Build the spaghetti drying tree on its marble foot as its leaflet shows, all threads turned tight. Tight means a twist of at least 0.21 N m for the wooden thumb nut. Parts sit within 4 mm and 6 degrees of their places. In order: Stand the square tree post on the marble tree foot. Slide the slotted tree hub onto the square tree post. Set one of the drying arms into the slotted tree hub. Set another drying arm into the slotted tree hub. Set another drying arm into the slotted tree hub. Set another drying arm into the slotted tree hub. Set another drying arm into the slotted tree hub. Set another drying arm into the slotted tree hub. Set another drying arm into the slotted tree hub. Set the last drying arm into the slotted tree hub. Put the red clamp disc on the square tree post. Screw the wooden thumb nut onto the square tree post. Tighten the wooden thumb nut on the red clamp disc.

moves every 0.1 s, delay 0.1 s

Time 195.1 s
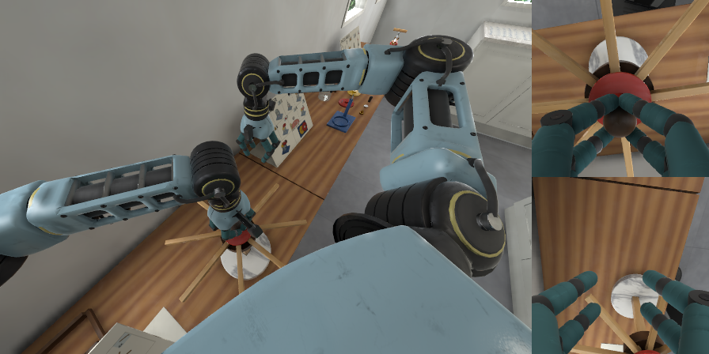C555 R493594344500600500589501454042t518471631i519529631m481529631r481471631e568532330 L480603288500600500431500428000t519506629i519491630m481487630r481512630e410548257

hold
Li500507497m500510496r500490496
L500499499500501499500t499500500i500503499m500507498r500494498
Lt499508501i500495501m500499500r500502500
L500499499500497500500t499513501i500490501m500494500r500507500
L500500499500477500500t499514501i500489501m500493500r500507500
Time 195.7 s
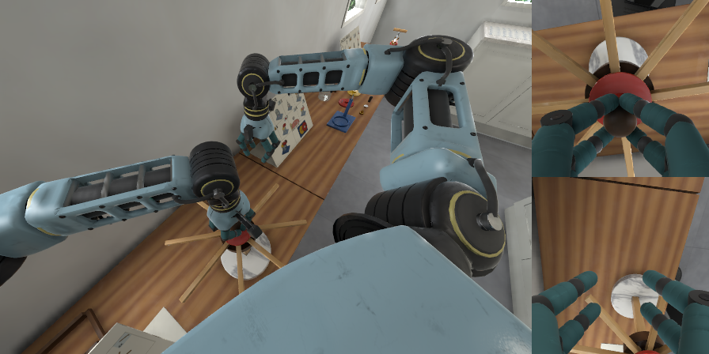C555 R493594344500600500589501454042t518471631i519529631m481529631r481471631e568532330 L480603288500600500430500428004t519510630i519489630m481486631r481514631e410548257

L500500499500455500500t500511501i500489501m500493501r500507501
L500500499500438500500t500504501i500495501m500497501r500503501e500505500
L499499499500432500500i500499500m500499500
L499499498500430500500t500498500
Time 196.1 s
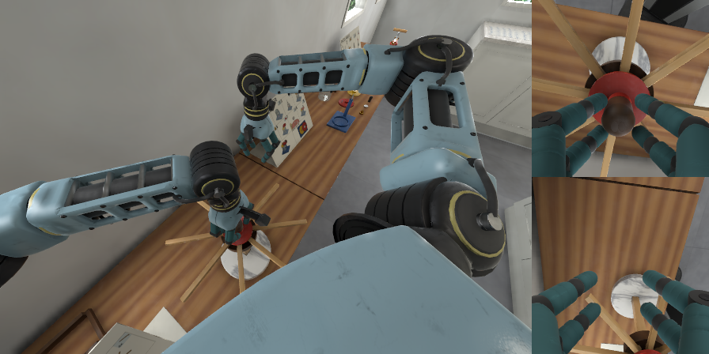C555 R493594344500600500589501454042t518471631i519529631m481529631r481471631e568533330 L480603288500600500476500403027t519522631i519479631m481479631r481521631e410548257

L499499498500430500500
L500500498500429500500
L500500498500429500500
L500500499500430500500
